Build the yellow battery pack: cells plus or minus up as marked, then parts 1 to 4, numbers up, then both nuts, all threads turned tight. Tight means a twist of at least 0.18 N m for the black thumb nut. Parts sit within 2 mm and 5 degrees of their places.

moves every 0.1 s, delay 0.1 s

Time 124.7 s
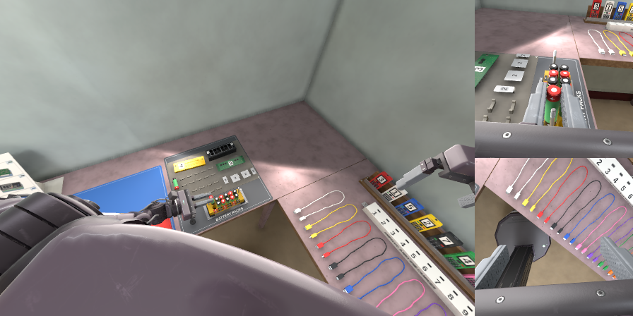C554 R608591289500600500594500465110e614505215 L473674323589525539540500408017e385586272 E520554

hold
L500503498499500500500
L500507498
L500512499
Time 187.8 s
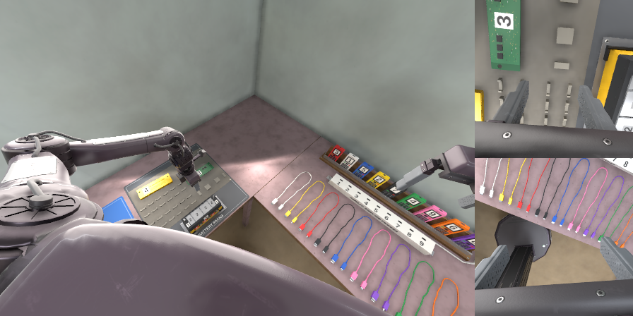C554 R608591288500600500594500465110e614505215 L450679343500600500566500425059e397576303 E520554

L498509545
L498513541
L498522526500500500500
L498528512
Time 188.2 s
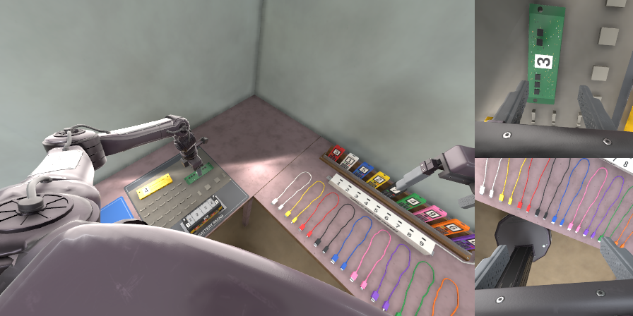C554 R608591288500600500594500465110e614505214 L450683363500600500565500424059e409580311 E520554

L499524503
L499515499
L499507498
hold
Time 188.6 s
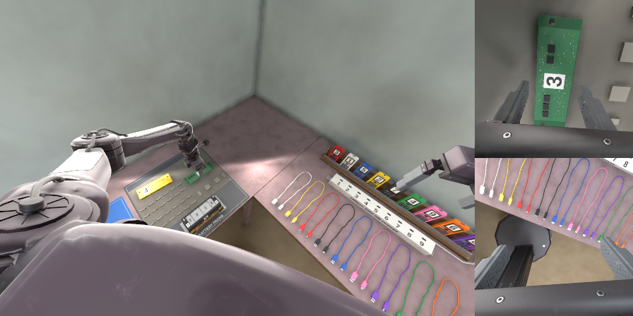C554 R607591288500600500594500465110e614505214 L449694367501600499565499424059e416585313 E520554

hold
hold
L501503500500501500500
L502507500
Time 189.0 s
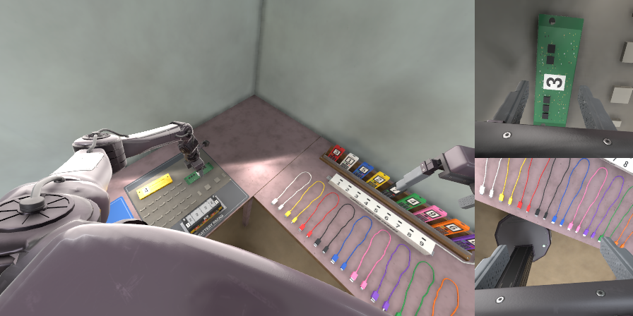C554 R608591288500600500594500465110e614505214 L449695367501600500565500424059e416585313 E520554

L502508500
L500507499
L499507499
L500506499
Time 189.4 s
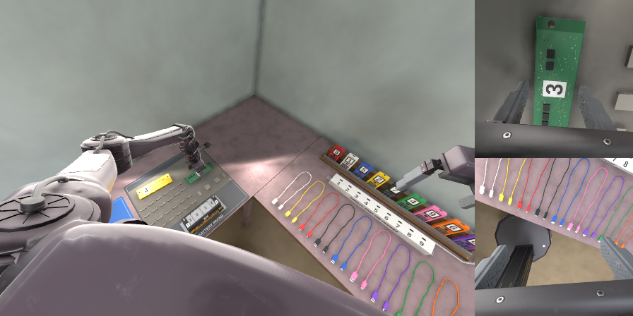C554 R607591288500600500594500465110e614505214 L450698367501600500565499424059e419587313 E520554

hold
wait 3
L500499498500500500493
hold
hold
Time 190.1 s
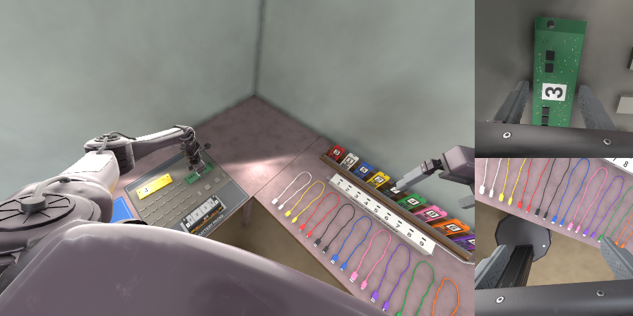C554 R607591288500600500594500465110e614505214 L450700367501600500565499424059e420588313 E520554

hold
L500499499501500500493
hold
L500498499
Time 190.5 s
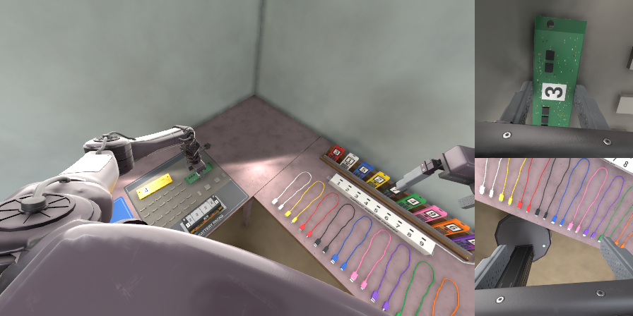C554 R607591288500600500594500465110e614505214 L450700367500600500565500424049e420587313 E520554

L499489499
L500478496500500500493
L503471485500500500504
L506468472
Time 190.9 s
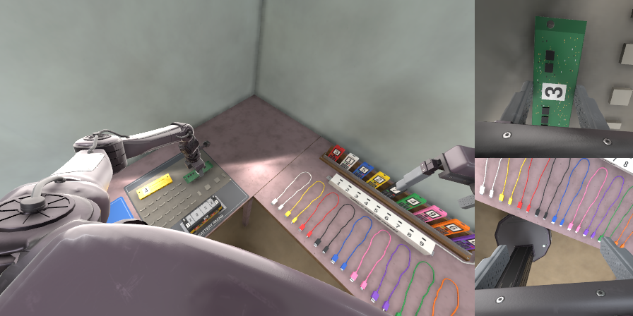C554 R607591288500600500594500465110e614505214 L451692364500600500565500424049e413584311 E520554

L507468463
L508471459e476485490
L509473459499499500500
L510476458
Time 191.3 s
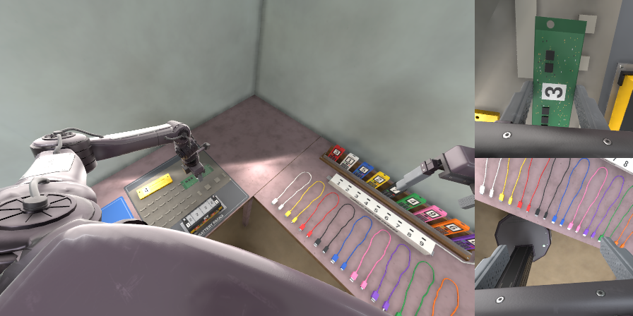C554 R608591288500600500594500465110e614505214 L453680350500600501565500424049e403578307 E520554

L511484455
L511492453
L510497451
L510499451500499500500
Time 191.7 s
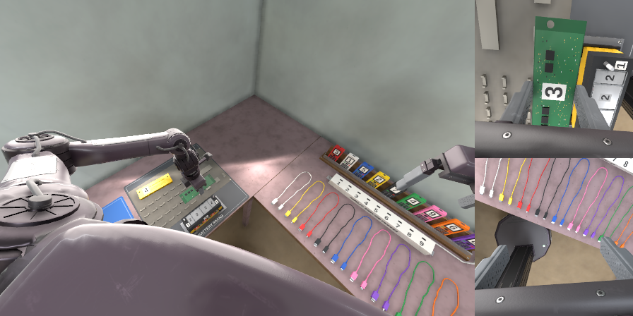C554 R608591288500600500594500465110e614505215 L458674330500600500566500425049e396575303 E520554

L509499456
L508500464
L505504476
L503507487
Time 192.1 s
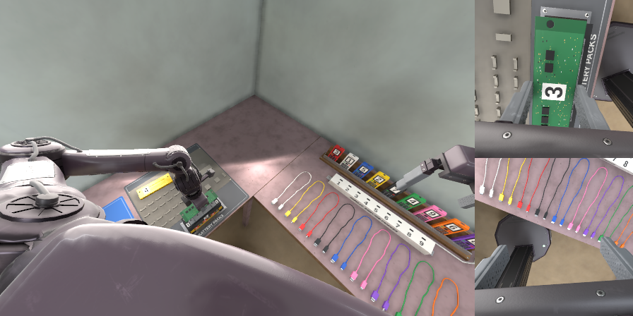C554 R608591288500600500594500465110e614505215 L462674313500600500566500425049e394576300 E520554

L501505495
hold
hold
L499499499
hold
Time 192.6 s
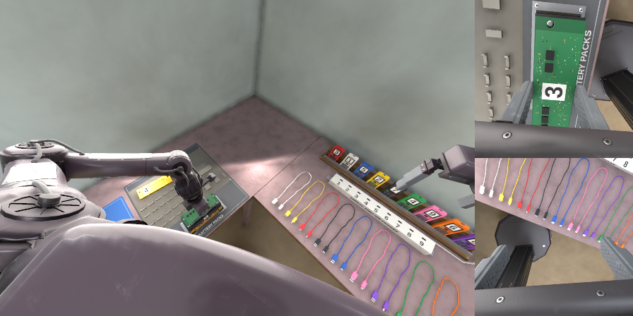C554 R608591288500600500594500465110e614505215 L462676311500600500566500425049e394577299 E520554

hold
L500502500
L500504500
L500505499
L500504499
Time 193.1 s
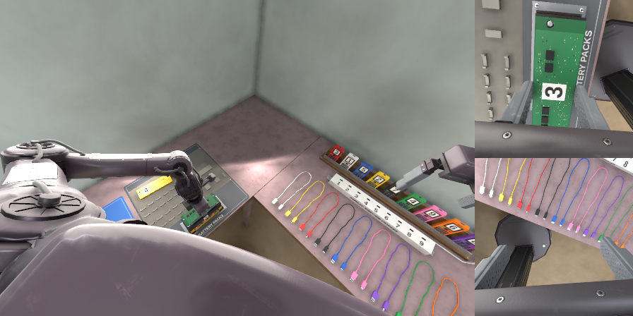C554 R608591288500600500594500465110e614505215 L462677311500600500566500425049e394577299 E520554

hold
hold
hold
L499503499
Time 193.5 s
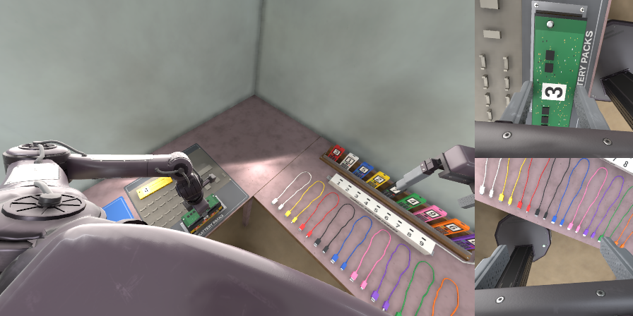C554 R608591288500600500594500465110e614505215 L462678311500600500566500425049e395578299 E520554

L499507499
L499505500
hold
L499500500
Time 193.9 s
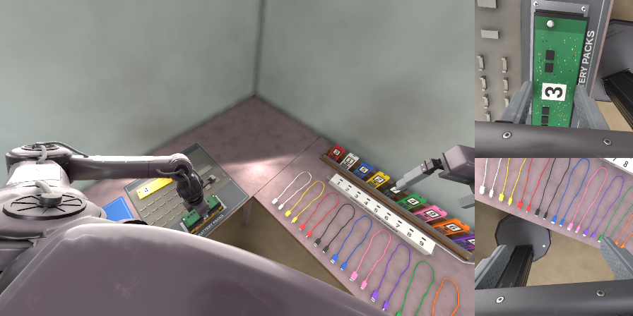C554 R608591288500600500594500465110e614505215 L462680311500600500566500425049e395579299 E520554

L498500498
L499500497
L501500497
L502501498500500499500
L502500500
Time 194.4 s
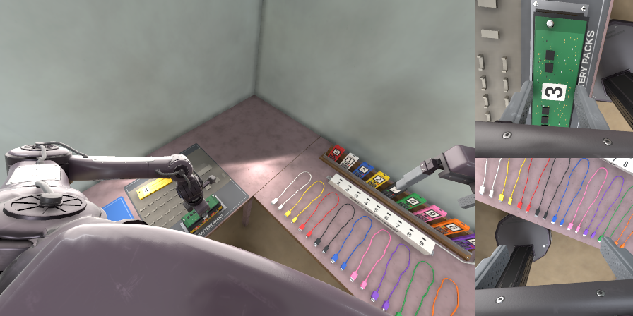C554 R608591288500600500594500465110e614505215 L462680311500600500566500425049e395579299 E520554

L501499501
L500499501
L499501500
L499502499
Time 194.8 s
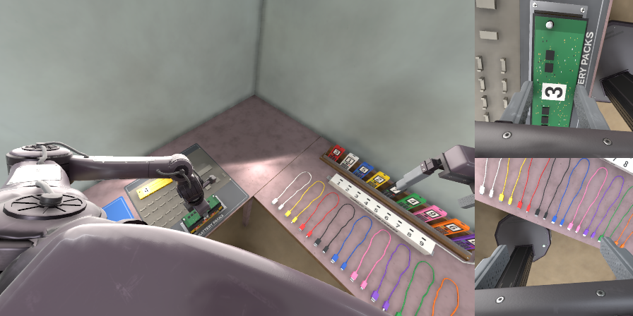C554 R608591288500600500594500465110e614505215 L462680311501600500566500425049e395579299 E520554

L499502499
hold
hold
hold
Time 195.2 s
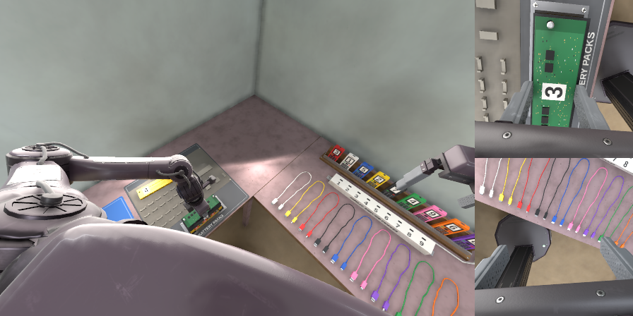C554 R608591288500600500594500465110e614505215 L462681311501600500566500425049e395579299 E520554

L499501499
L499503499
hold
hold
hold
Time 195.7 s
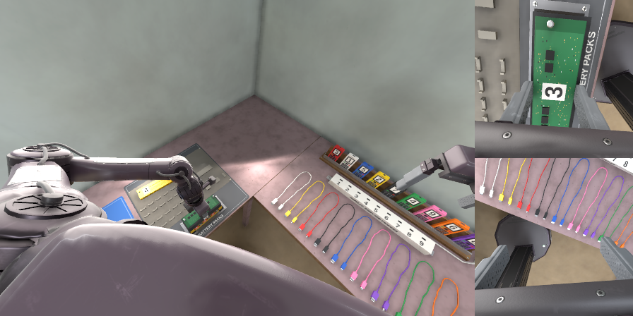C554 R608591288500600500594500465110e614505215 L462682311501600500566500425049e395579299 E520554

L500500499500500500521
hold
hold
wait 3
L499497500e502497504
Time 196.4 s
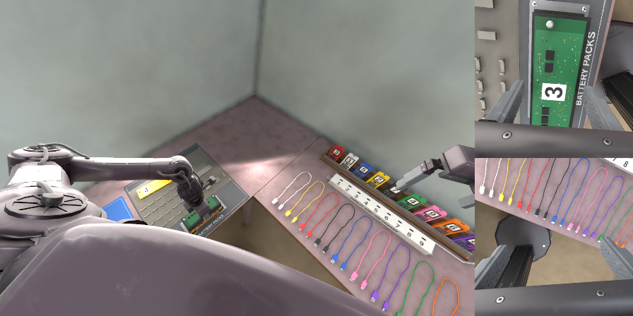C554 R608591288500600500594500465110e614505215 L462682311501600500566500425070e395579299 E520554

L498488500
L494481502
L480486510502501498500
L464496518503501497500
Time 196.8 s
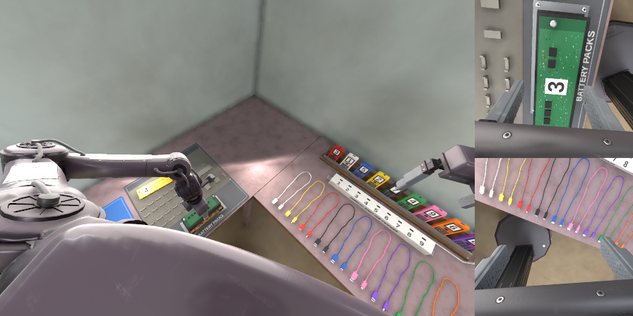C554 R608591288500600500594500465110e614505215 L461678312501600500566500425070e394576299 E520554

L455504522503501497500
L454507524503502496500
L455508524503502496500
L456508524503502496500
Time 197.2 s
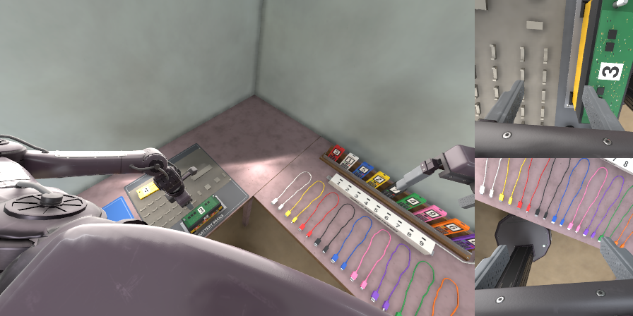C554 R608591288500600500594500465110e614505215 L441679323507600505564499424070e384563290 E520554

L456508524503502496500
L455508524503502497500
L455508523504501497500
L456508523504501496500
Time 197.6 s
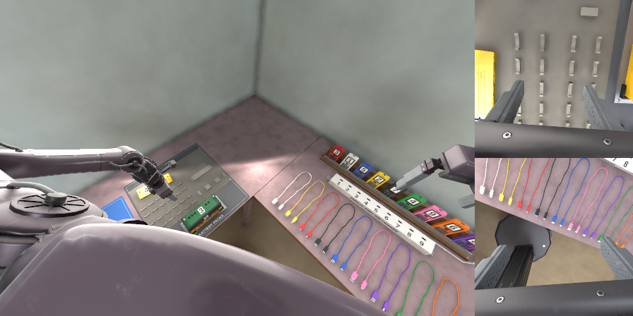C554 R608591288500600500594500465110e614505215 L424683333512599508562499422070e382559287 E520554

L456508523503502496500
L457508522503502497500
L463512519503501497500
L472516515503501497500
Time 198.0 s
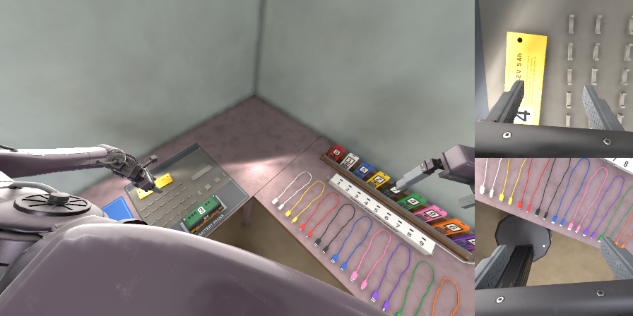C554 R608591288500600500594500465110e614505215 L402687345518597513560499420070e383562288 E520554

L484516508
L495513502501500499500
L500507499501500500500
hold
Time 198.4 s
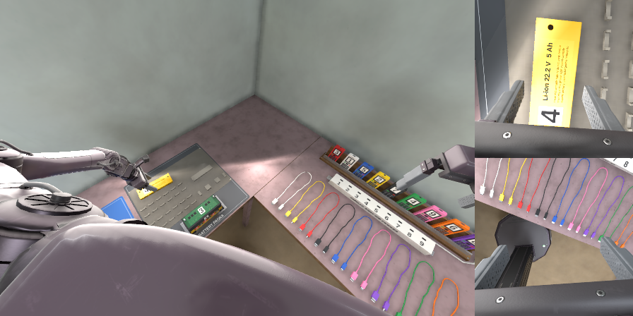C554 R608591288500600500594500465110e614505215 L396694348522597515559499419070e385567289 E520554

L500499498
hold
hold
hold
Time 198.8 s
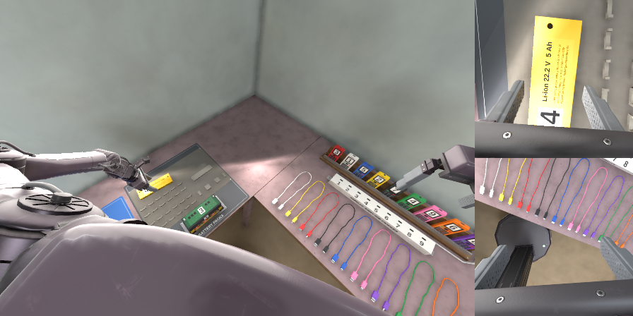C554 R608591288500600500594500465110e614505215 L396694348521597515559500419070e385567290 E520554

L502505501500501500500
L502511502
L502512501
L501509499
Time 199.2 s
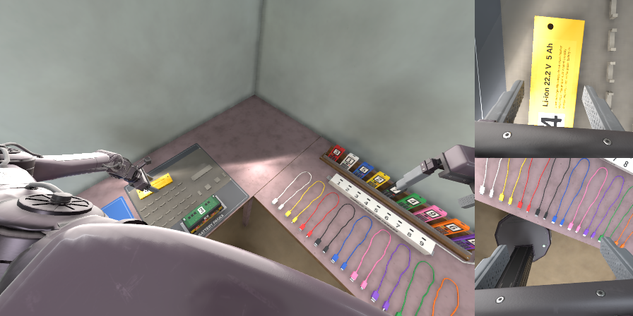C554 R608591288500600500594500465110e614505215 L396698349521597515558500419070e386570291 E520554

L501505498
hold
hold
hold
hold
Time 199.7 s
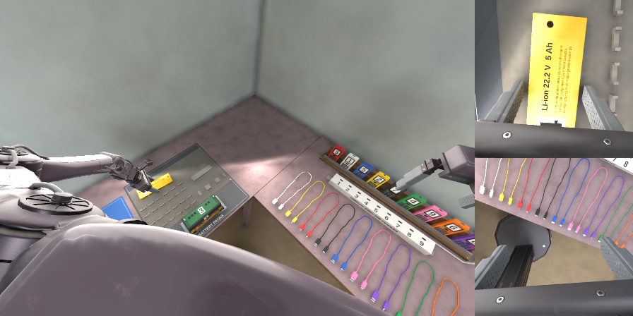C554 R608591288500600500594500465110e614505215 L397700349521597515558500419070e387572291 E520554

hold
L500499499500500500493
hold
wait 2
L501499499500500500493
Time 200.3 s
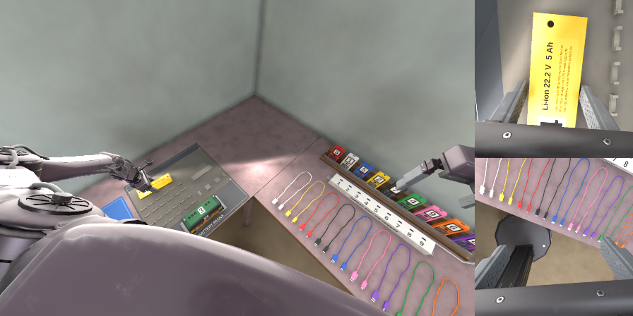C554 R608591288500600500594500465110e614505215 L397700349521597515558500419063e387572291 E520554

hold
L501499499500500500493
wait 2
L500499499
L500492499
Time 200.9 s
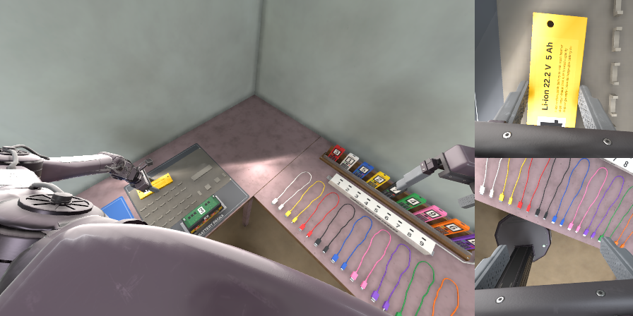C554 R608591288500600500594500465110e614505215 L397700349521597515558500419057e387572291 E520554

L501481498
L509473494
L524469486501499500500
L535468480500498500500
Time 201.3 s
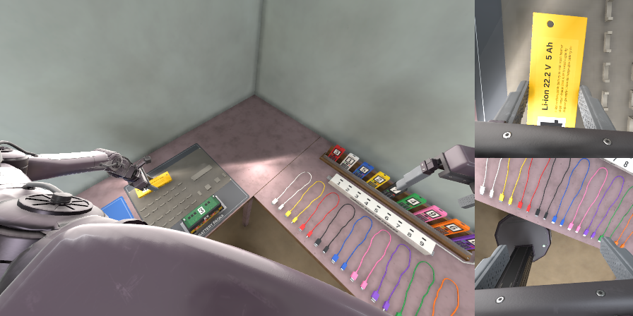C554 R608591288500600500594500465110e615505214 L400692347521597515559500419057e383563288 E520554

L539470477500497500500
L540472476
L541473477500498499500
L542476477500498499500
